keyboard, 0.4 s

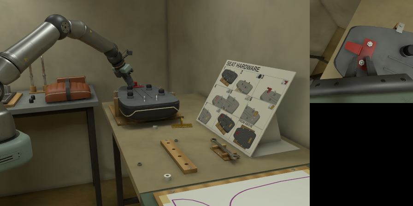R -143 296 1610, 38 86 35, 69 -1 -73, 21. Base. Camera 418, -1 25 97, 100 4 0

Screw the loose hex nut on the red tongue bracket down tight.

> a1 w1 q35
